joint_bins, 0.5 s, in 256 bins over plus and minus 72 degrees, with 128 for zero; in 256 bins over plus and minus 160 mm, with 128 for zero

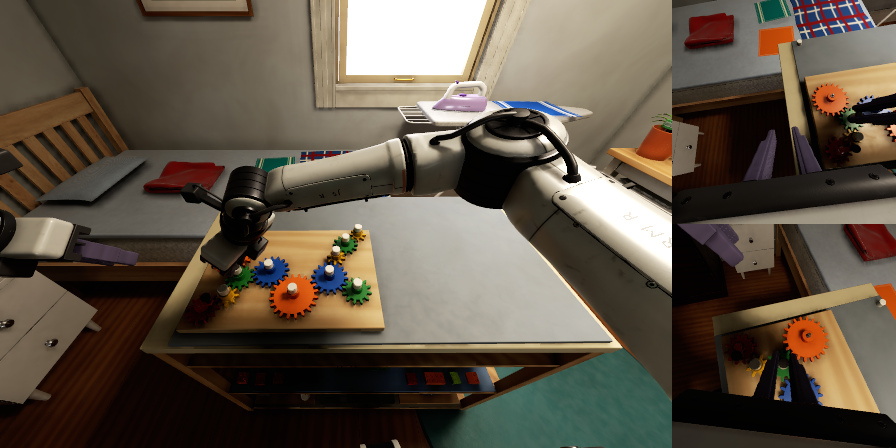R joints 97 -2 -104 83 -95 52 30, 472 186 83, 24 41 -88, 87 -50 0, 18. L joints 110 87 -101 125 -101 72 34, 454 369 156, 48 -4 -88, -10 -100 -1, 30. Torso joints 316. Base. Camera 152 -9 489, 73 -8 -68, -10 -99 0

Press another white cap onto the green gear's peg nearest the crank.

126 128 127 127 126 127 128 0 128 128 128 128 128 128 128 59 128 128 128 128
